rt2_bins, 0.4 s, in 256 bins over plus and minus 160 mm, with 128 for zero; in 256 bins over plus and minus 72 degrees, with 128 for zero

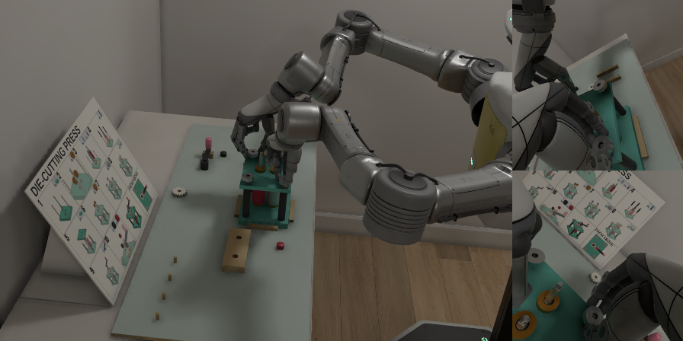R 666 -42 141, 0 0 -100, 98 22 0, 20, tips 16 33 134, 26 69 135, 7 69 135, -11 45 62. L 582 75 141, 0 0 -100, -32 95 0, 20, tips 16 -32 134, 26 -69 136, 7 -68 135, -11 -45 62. Base. Camera 562 1414 958, 6 -86 -51, -99 -10 5

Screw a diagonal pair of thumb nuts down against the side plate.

0 128 128 127 128 129 107 202 127 114 132 129 135 130 128 134 130 128 127 130 129 129 128 129 128 107 202 127 141 132 130 118 131 128 121 130 128 129 130 128 128 128
